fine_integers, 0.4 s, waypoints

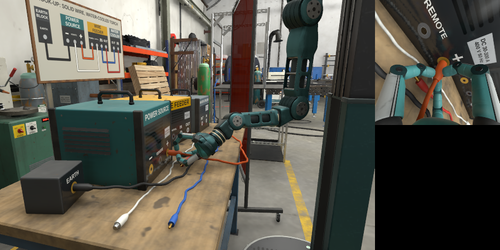R 500 202 46, 92 0 -38, 19 -87 46, 16, tips 0 -14 135, 17 10 135, -13 8 135. Base. Camera 233 1003 344, 26 -94 -22, -96 -26 -1
49989,20184,4588,23136,6220,15511,1608,0,-1396,13507,1697,980,13452,-1339,773,13535,0,0,0

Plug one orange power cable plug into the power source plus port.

51727,20267,4746,23138,6194,15517,139,0,398,12026,-806,-522,11263,1070,-632,11057,13,0,-4
